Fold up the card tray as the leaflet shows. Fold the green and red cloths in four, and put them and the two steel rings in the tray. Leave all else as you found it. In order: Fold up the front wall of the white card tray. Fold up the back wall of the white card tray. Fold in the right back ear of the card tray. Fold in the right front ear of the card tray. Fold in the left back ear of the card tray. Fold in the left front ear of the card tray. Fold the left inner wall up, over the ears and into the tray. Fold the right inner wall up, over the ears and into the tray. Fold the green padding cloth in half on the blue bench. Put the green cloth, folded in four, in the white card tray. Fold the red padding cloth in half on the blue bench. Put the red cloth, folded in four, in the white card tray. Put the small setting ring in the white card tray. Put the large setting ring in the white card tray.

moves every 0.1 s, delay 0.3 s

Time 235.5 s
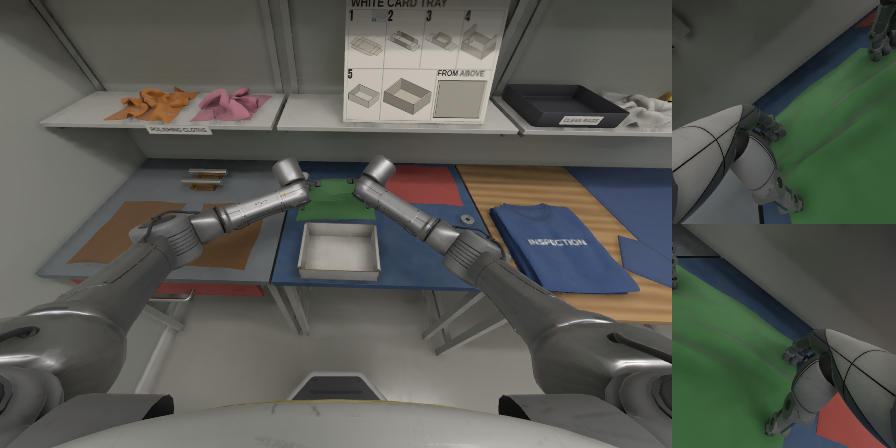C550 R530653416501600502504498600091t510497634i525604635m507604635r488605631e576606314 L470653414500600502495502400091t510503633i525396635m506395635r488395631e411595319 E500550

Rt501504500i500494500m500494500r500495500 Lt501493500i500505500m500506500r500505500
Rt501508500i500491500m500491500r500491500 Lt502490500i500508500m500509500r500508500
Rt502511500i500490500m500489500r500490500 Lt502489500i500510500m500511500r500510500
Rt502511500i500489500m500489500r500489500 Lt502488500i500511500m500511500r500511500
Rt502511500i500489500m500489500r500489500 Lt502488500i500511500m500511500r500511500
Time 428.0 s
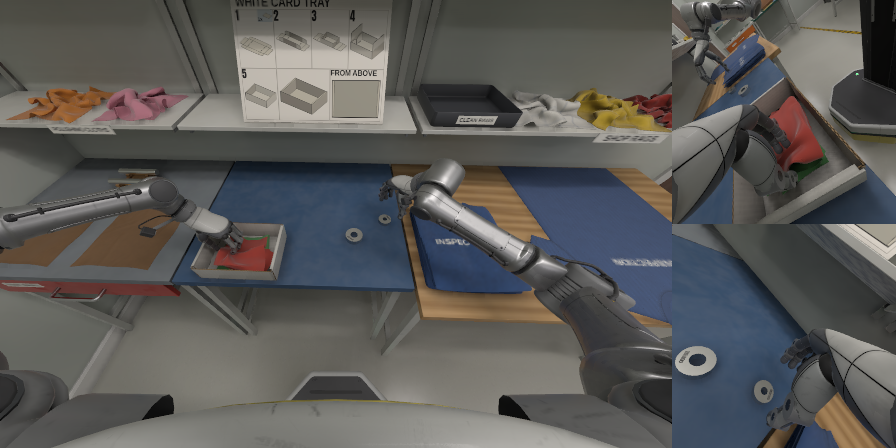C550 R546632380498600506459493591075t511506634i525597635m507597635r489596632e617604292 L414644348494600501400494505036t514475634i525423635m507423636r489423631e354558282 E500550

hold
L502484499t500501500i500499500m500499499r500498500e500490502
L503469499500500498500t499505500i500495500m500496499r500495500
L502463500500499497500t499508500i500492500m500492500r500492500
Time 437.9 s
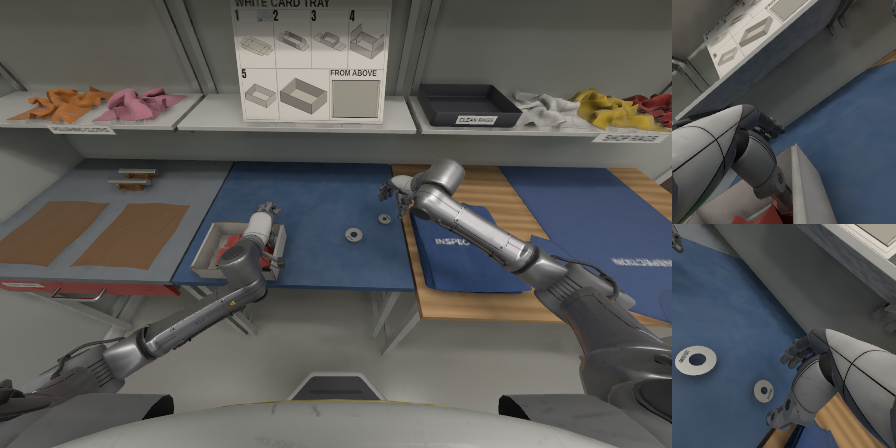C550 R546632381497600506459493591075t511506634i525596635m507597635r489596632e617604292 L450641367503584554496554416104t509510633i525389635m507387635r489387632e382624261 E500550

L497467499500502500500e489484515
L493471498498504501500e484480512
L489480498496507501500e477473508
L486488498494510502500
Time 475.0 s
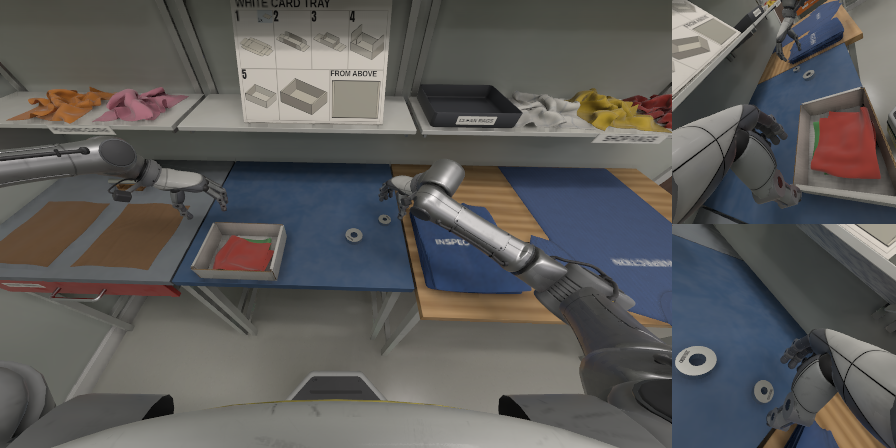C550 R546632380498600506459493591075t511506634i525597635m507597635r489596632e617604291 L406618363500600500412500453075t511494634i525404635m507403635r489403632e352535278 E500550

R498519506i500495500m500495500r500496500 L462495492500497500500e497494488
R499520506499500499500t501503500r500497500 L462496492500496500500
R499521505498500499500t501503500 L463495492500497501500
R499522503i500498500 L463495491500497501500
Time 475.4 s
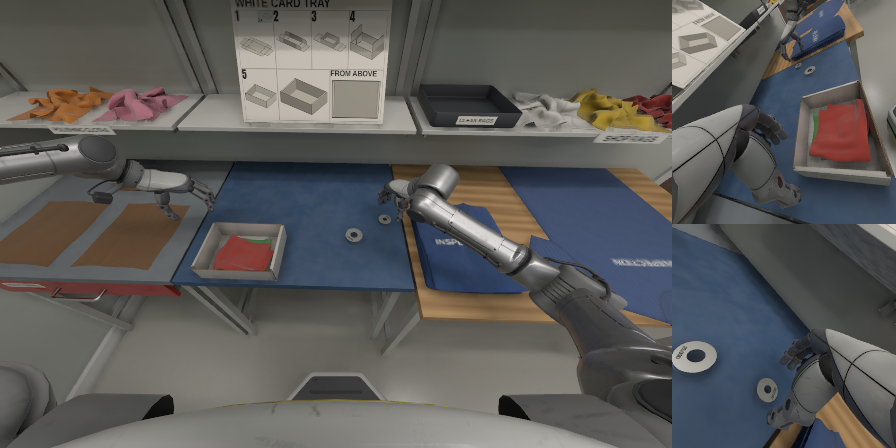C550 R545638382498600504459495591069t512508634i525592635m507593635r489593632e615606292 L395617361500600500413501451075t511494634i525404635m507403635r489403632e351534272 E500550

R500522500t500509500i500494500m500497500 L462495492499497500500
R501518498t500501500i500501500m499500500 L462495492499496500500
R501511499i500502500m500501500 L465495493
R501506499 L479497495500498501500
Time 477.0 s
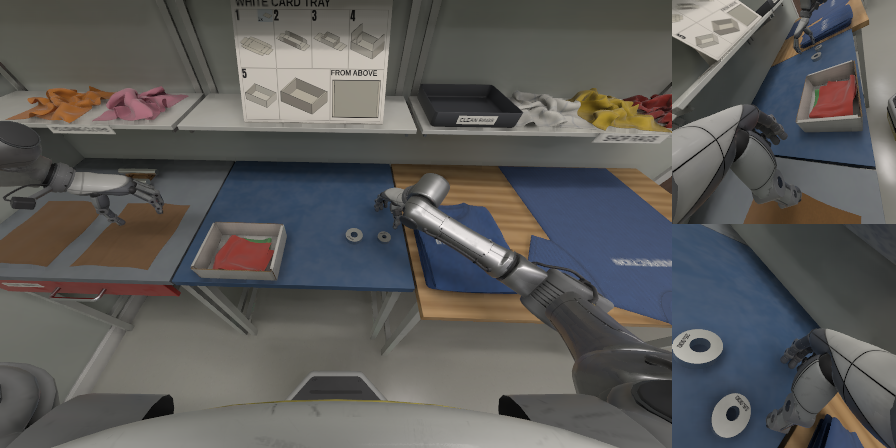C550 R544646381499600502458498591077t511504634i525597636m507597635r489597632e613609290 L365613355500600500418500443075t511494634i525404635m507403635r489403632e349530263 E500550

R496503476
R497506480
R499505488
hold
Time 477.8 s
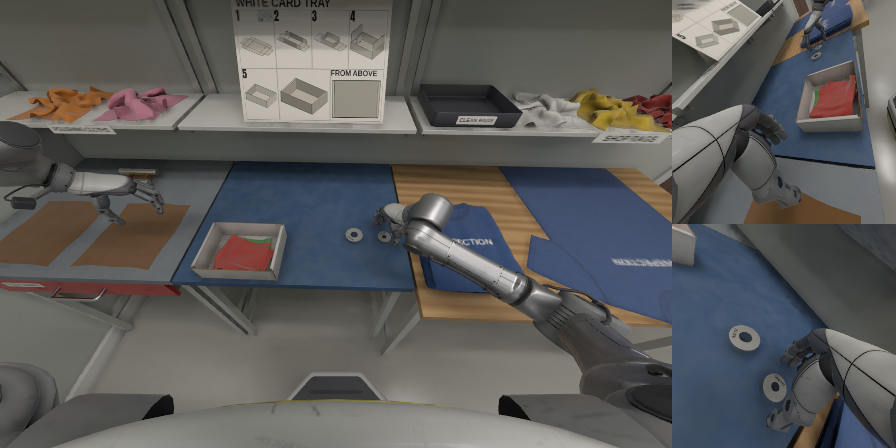C550 R542647365499600502459498591077t511504634i525597636m507597635r489598632e616613281 L365614356500600500418500443075t511494634i525404635m507403635r489403632e349530263 E500550

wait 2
R501503499
R501507499
R501509499
R501509499
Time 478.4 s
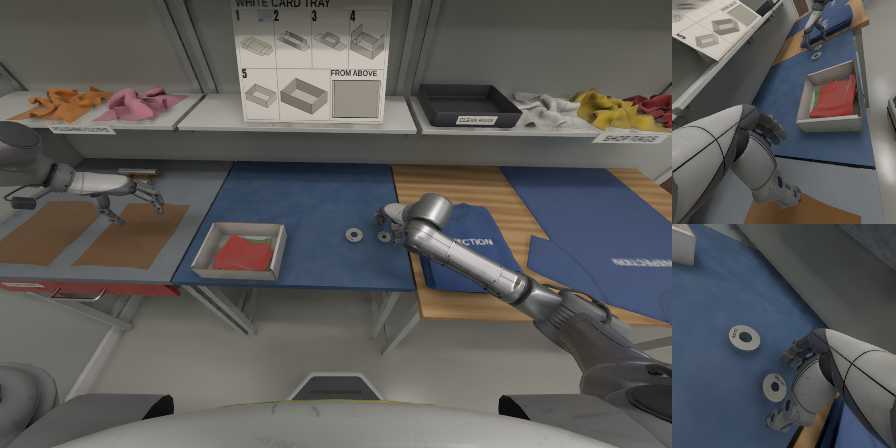C550 R542647365499600502459498591077t511504634i525597636m507597635r489598632e616613281 L365614355500600500418500443075t511494634i525404635m507403635r489403632e349530263 E500550

R501509499
R501508499
R501505499
hold
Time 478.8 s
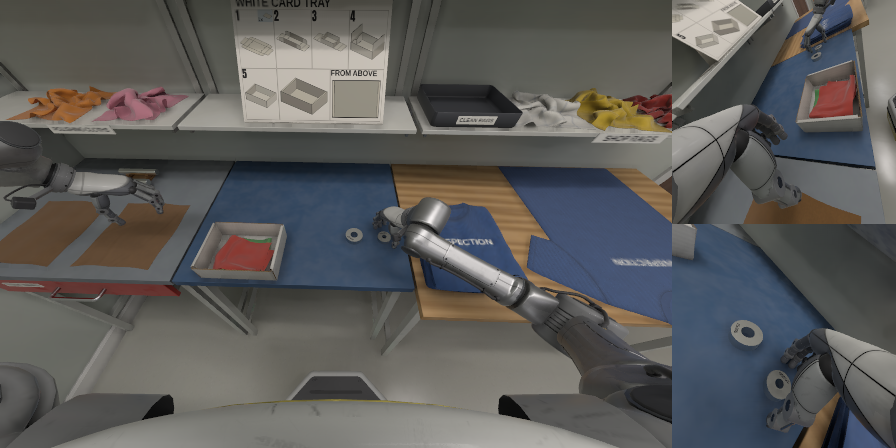C550 R542651365499600502459498591077t511504634i525597636m507597635r489598632e616615280 L365614355500600500418500443075t511494634i525404635m507403635r489403632e349530263 E500550

hold
Rt500501500i500499500m500498500r500499500
Rt501504500i500495500m500495500r500496500
Rt501508500i500492500m500491500r500492500
Rt502511500i500490500m500490500r500490500
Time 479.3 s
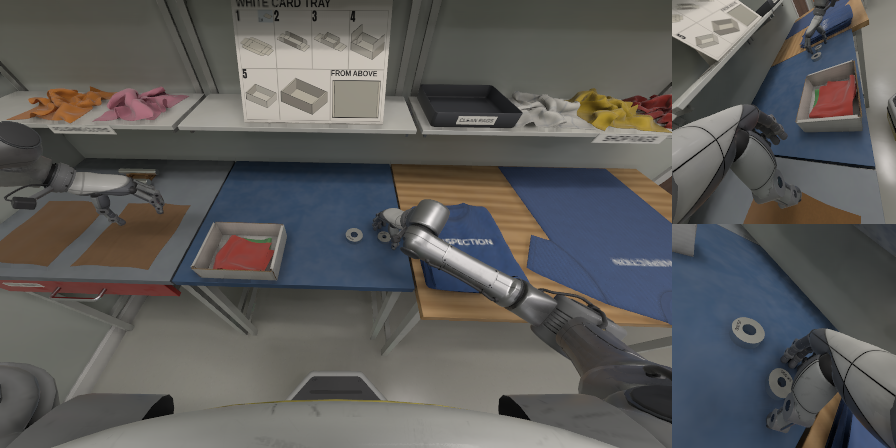C550 R542653365500600502459498591077t511504634i525597636m507597635r489598632e615615280 L365614356500600500418500443075t511494634i525404635m507403635r489403632e349530263 E500550

Rt502512500i500489500m500489500r500489500
Rt502512500i500489500m500489500r500489500
Rt502512500i500489500m500489500r500489500
Rt502512500i500495500m500495500r500495500
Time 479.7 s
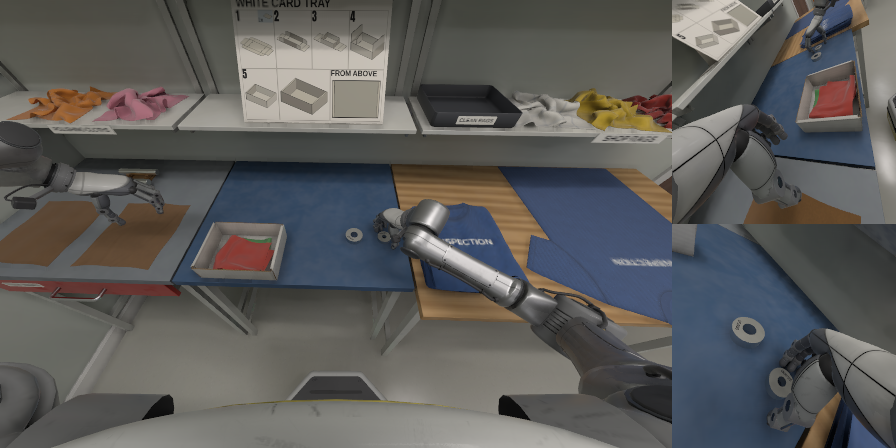C550 R542653365500600501459499591064t511507634i525588636m507588635r489589632e615615280 L365614356500600500418500443075t511494634i525404635m507403635r489403632e349530264 E500550

Rt502512500i500500499m500496500r500496500
Rt502512500i500502500
Rt500503500i500496500
Rt500508499i499491499m500496499r500494500
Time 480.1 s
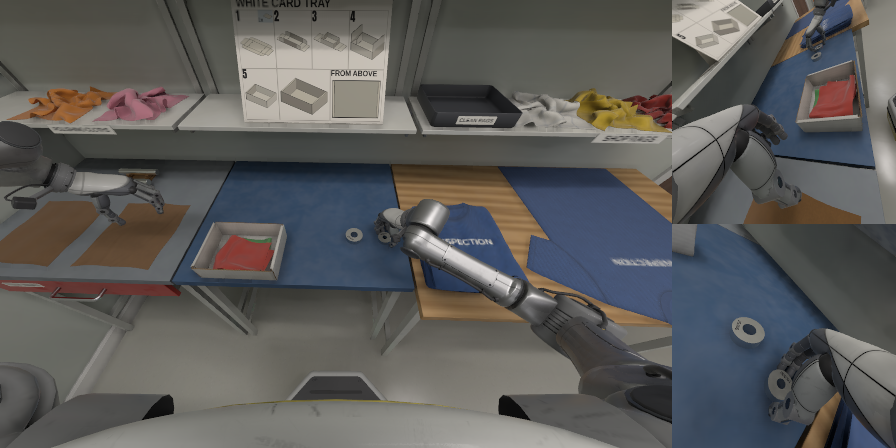C550 R542653365500600501458499591045t513516634i525578636m507577635r489578632e615615280 L365614356500600500418500443075t511494634i525404635m507403635r489403632e349530264 E500550

Rt501514497i499488498m500494498
Rt501516497
Rt501518497i499490498m500494499r500497500
Rt501518497r500497500
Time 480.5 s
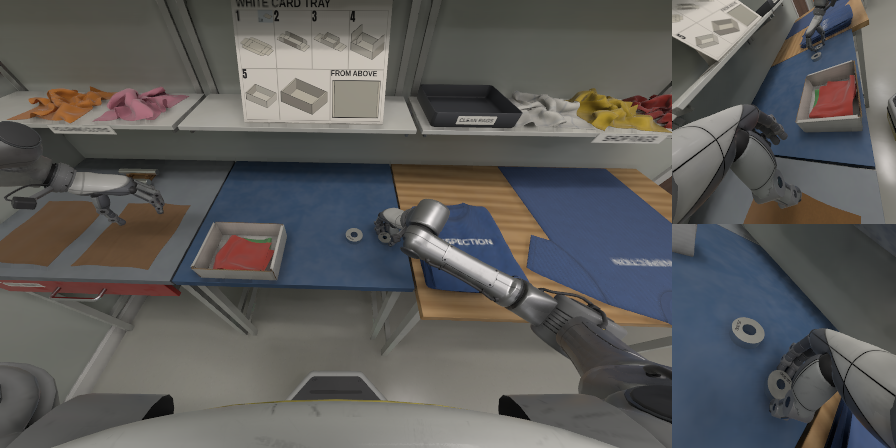C550 R542652365500600502458498591040t513519634i525576635m507575636r489575632e615615280 L365614356500600500418500443075t511494634i525404635m507403635r489403632e349530264 E500550

Rt501518497i499490498r500497500
Rt501518497
Rt501518497
R501501499t501518497
R501498499t501517497
R500494499t501516497i499491498
R500490499t501515497
R501486499t501514497i499492498
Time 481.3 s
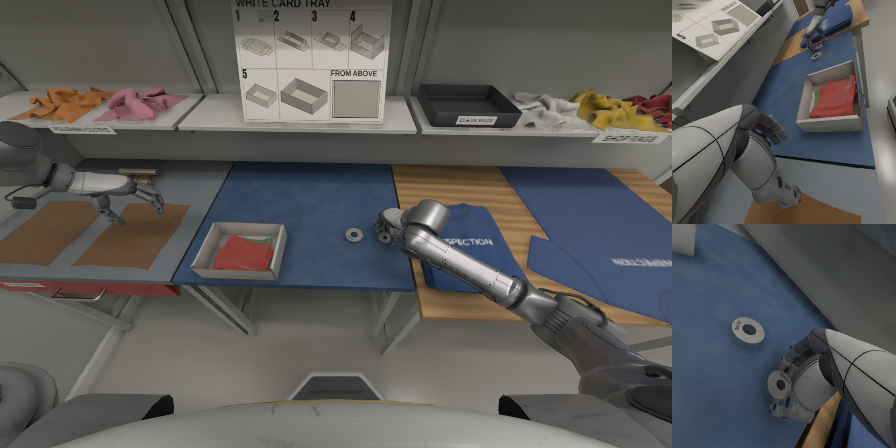C550 R542652365500600502459498591038t513520634i525574635m507573636r489567632e615615280 L365614356500600500418500443075t511494634i525404635m507403635r489403632e349530264 E500550

R501483499t501513498
R500482499t501513498m500496498
R500488499t501513498
Rt501514498
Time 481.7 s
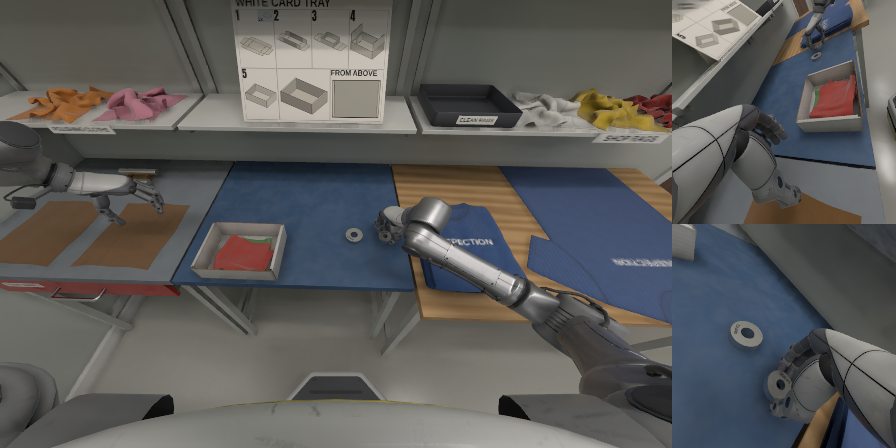C550 R542649365499600502458498591038t514520634i525574636m507573636r489567632e616614280 L365614355500600500418500443075t511494634i525404635m507403635r489403632e349530263 E500550

Rt501515498
Rt501516497i499491498m499495499
R499497499t501516497
R491486497500498500500t501516497
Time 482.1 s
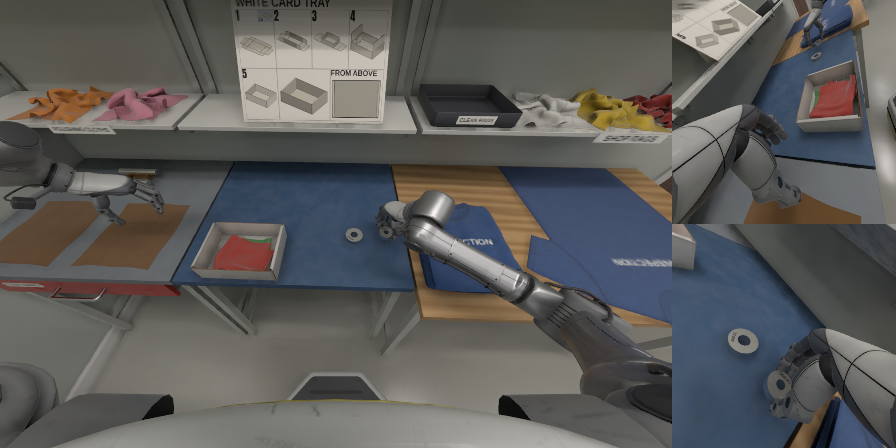C550 R541645365499600502459498591038t514520634i525574635m507573635r489567632e617613282 L365614355500600500418500443075t511494634i525404635m507403635r489403632e349530263 E500550

R482476494500495500500t501514498
R474476492500494500500t501513498
R469481492500493501500t501512498i499492498
R466486492500493501500t501512498
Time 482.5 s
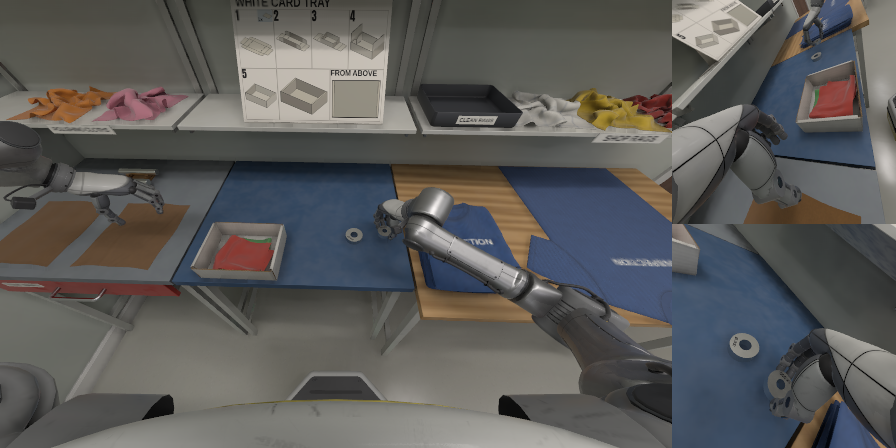C550 R539641364499600502457498590037t514520634i526574636m506573636r489567632e616612283 L365614355500600500418500443075t511494634i525404635m507403635r489403632e348530263 E500550

R465491492500493500500t501511499m501496499
R464493491500493500500t500511499
R464493492500493500500t500511499
R464493492500493501500t501511498i499493499m500497499
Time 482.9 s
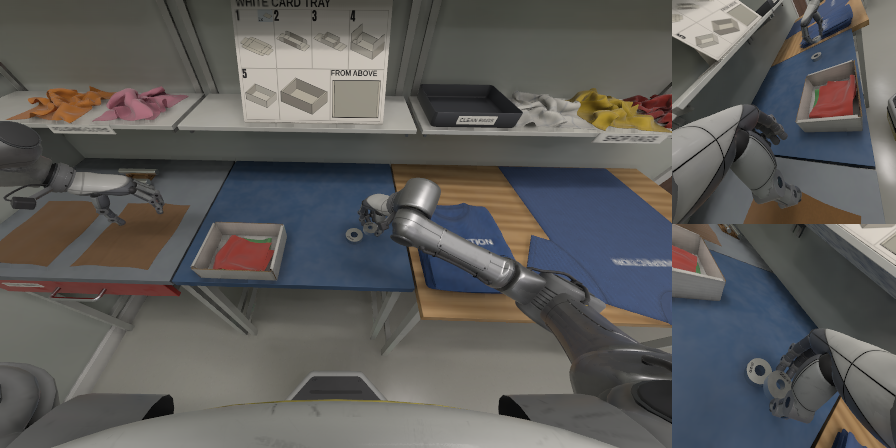C550 R527635362499600502449497586037t514520634i526574636m506573636r489567632e611611291 L365614355500600500418500443075t511494634i525404635m507403635r489403632e349530263 E500550

R464493492500493501500t501510498i499494499
R464493491500493500500t501510498
R464493491500492500500t500509499
R464493492500492501500t501509499
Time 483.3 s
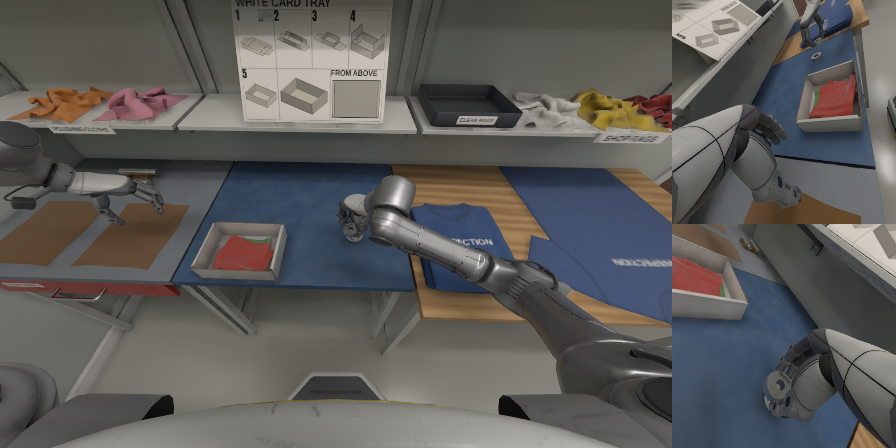C550 R509632358499600502439498579038t513520634i526574636m507573636r489567632e601612298 L365614355500600500418500443075t511494634i525404635m507403635r489403632e349530263 E500550

R464493492500493501500t501511499
R465493492500493501500
R464493491500493500500
R464494492500495500500t501509499e472494514
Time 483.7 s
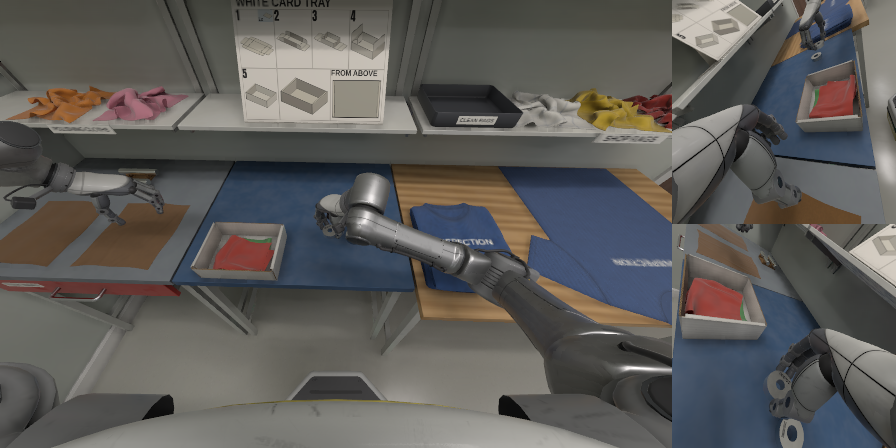C550 R493630355499600502431498572038t513519634i526574636m507573636r489567632e590612305 L365614355500600500418500443075t511494634i525404635m507403635r489403632e349530263 E500550

R464495493500496501500t501508499m500497499
R464497493t501507499i499495499
R463497493t501507499m500498499
R463498494t501507499
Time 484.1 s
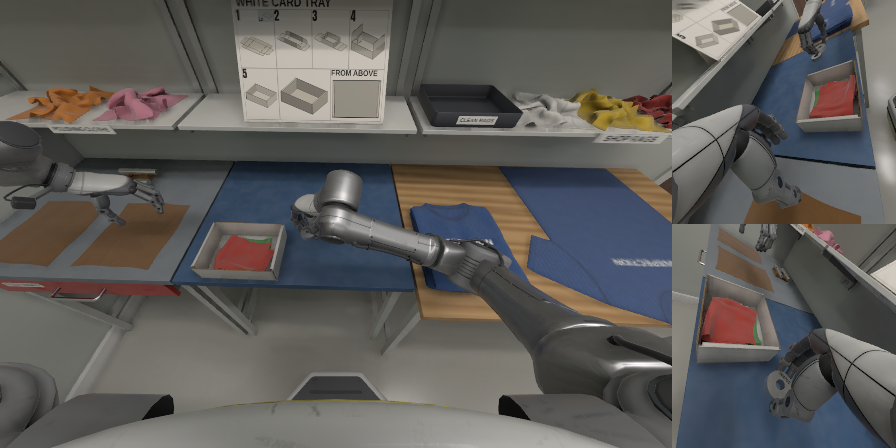C550 R478628352499600501425498566038t513519634i526574636m507573636r489567632e578610311 L365614355500600500418500443075t511494634i525404635m507403635r489403632e349530263 E500550

R464498494t501508499
R464499494t501510499i499494499
R464498494t501511498m500497499
R464498494t501511498
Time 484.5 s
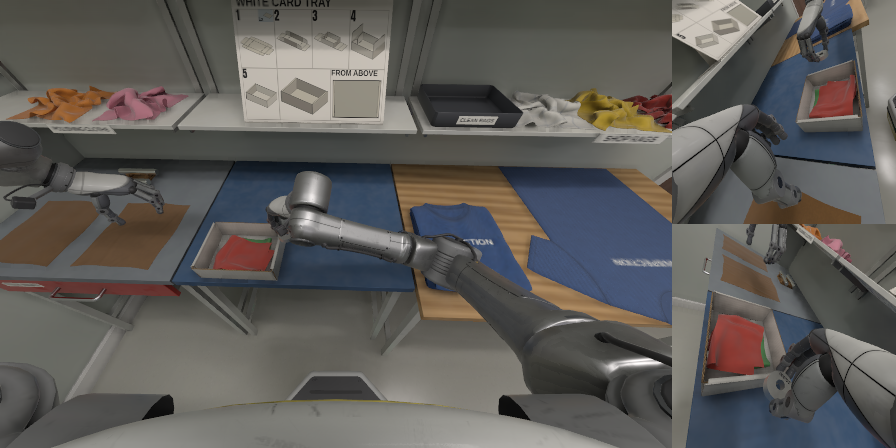C550 R461627350498600501424498565038t513519634i526574636m507573635r489567632e564609314 L365614355500600500418500443075t511494634i525404635m507403635r489403632e349530263 E500550

R465500494t501509498
R470510494t501508499
R477520495t501509499
R488529497t501512499i498492498m500496499
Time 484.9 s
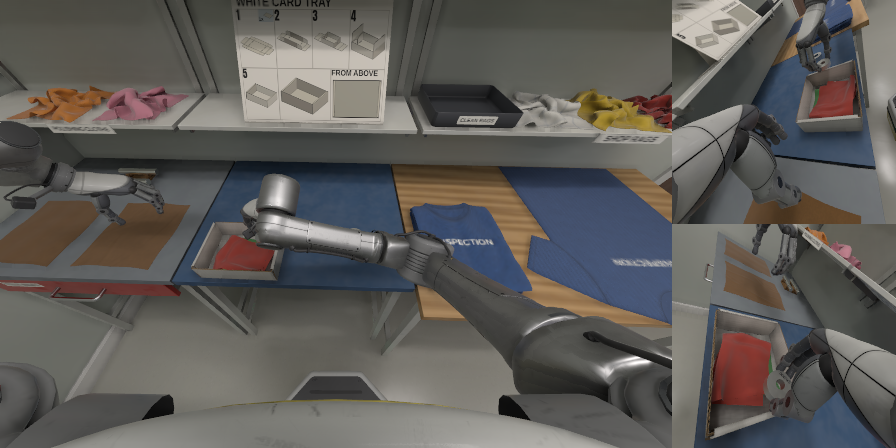C550 R445627348498600501424498565038t514520634i526575636m507574635r489567632e549607315 L365614355500600500418500443075t511494634i525404635m507403635r489403632e349530263 E500550

R497532499t501512498
R502525499t501512498
R502515499t501510498i499493498m500497499
R502510499t501509499
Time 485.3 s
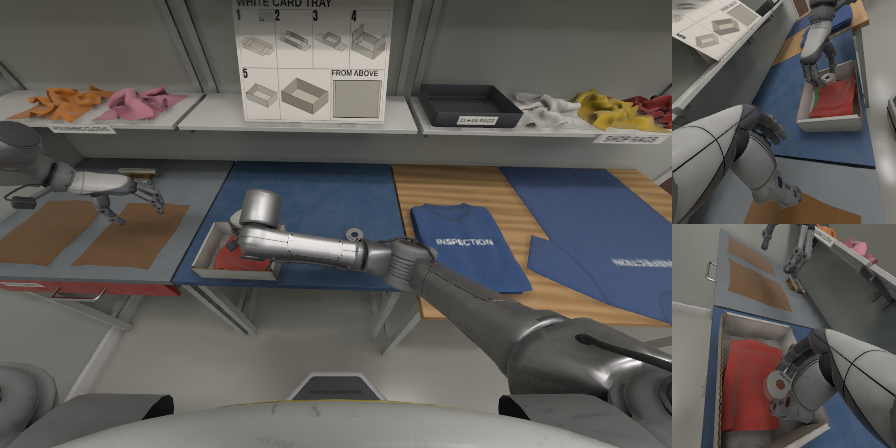C550 R437637347499600501424498565038t514520634i525574636m507573635r489567632e541609312 L366614355500600500418500443075t511494634i525404635m507403635r489403632e349530263 E500550

R501509499501500500500t501509499
R501509499t501512498i499492498e500500500
R501508499t501514498m500496499
R502504500t501515498i499492498
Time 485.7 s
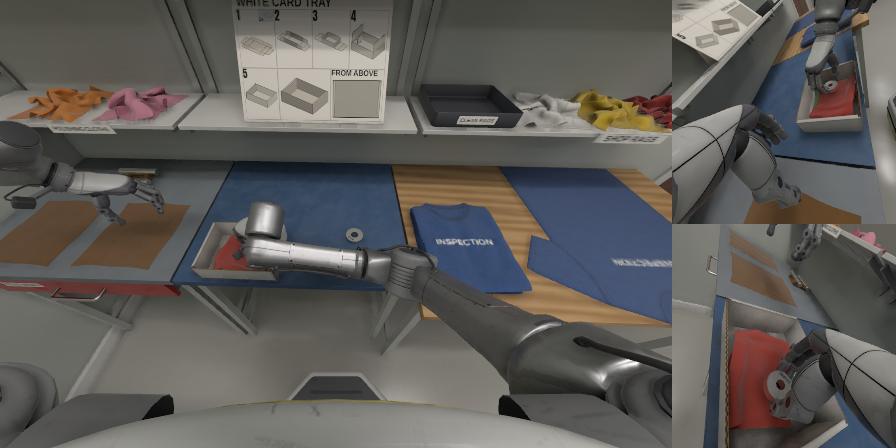C550 R437644347498600501424498565038t513519634i525574636m507573635r489567632e542612309 L365614355500600500418500443075t511494634i525404635m507403635r489403632e349530263 E500550

Rt501514498
Rt501513498
Rt501512498
R501499498t501511498
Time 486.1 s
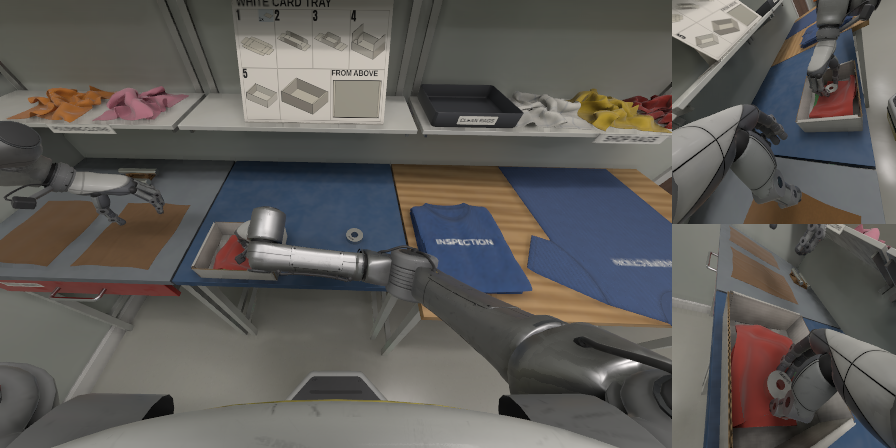C550 R437647347498600502424498565038t514520634i525574636m507573636r489567632e542613309 L365614355500600500418500443075t511494634i525404635m507403635r489403632e349530263 E500550

R501501499t501510498i499492498
R501502499t501510498m500497499
Rt501513498i499491498m500494498r500498500
Rt501515498i499490498
R501499499t501517497i499489497m500493498
Rt501517497
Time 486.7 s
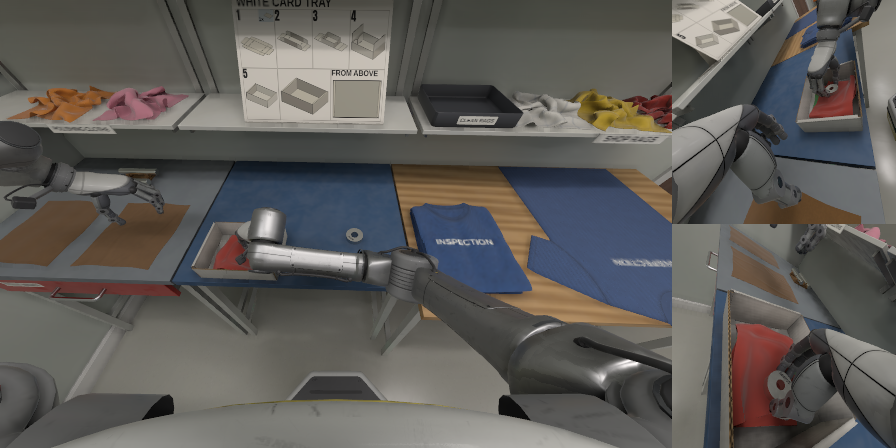C550 R437648347498600502424498565038t513519634i525574635m507573636r489567632e542613308 L365614355500600500418500443075t511494634i525404635m507403635r489403632e349530263 E500550

Rt501516498i499490498m500494499
Rt501511498i499496499m500499499r500506500
Rt500502500i500506500m500509500r500514500
Rt499495500i500513500m500513500r500517500
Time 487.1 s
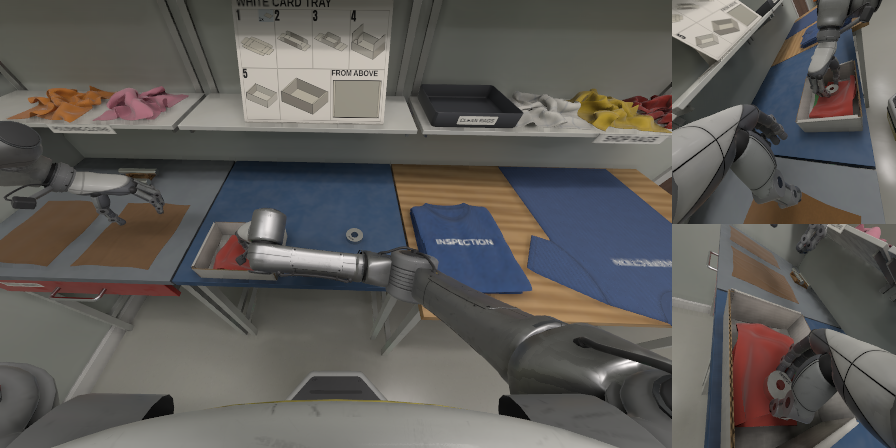C550 R437649347498600502424497565037t513519634i525574635m507572635r489565632e542613308 L365614355500600500418500443075t511494634i525404635m507403635r489403632e349530263 E500550

Rt499493500i500513499m500514499
Rm500509500r500511499
Ri500503500m500503500
Rt500499500
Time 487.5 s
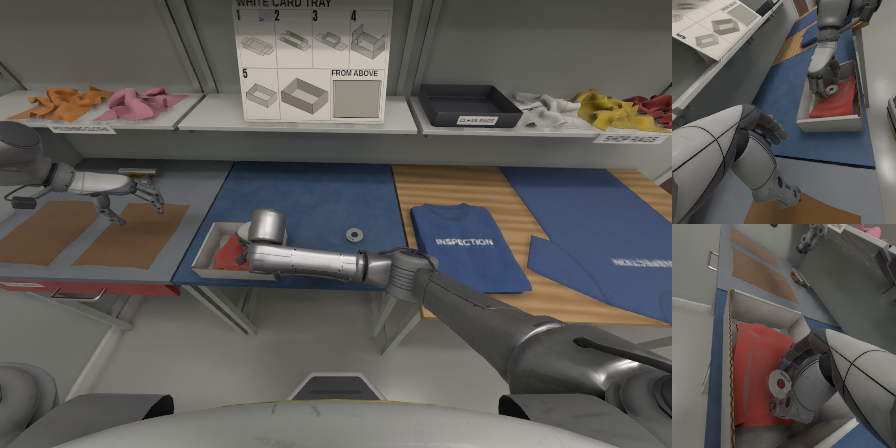C550 R437649347498600502424498565041t514520634i525578636m507577636r489575632e542613308 L365614355500600500418500443075t511494634i525404635m507403635r489403632e349530263 E500550

Rr500501500
hold
Rt500501500
hold
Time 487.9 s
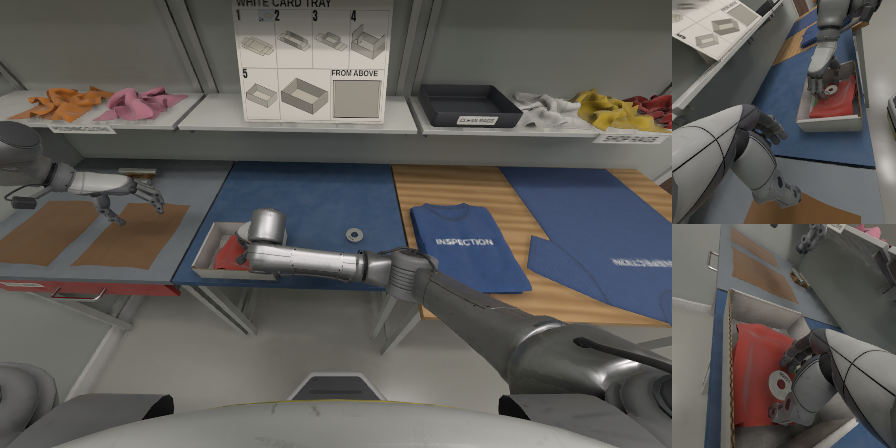C550 R437648347498600502424497565058t513514634i525588636m507588636r489588631e542613308 L365614355500600500418500443075t511494634i525404635m507403635r489403632e349530263 E500550

hold
R501491499
R500482499
R500478499
R501479499
R501486499
hold
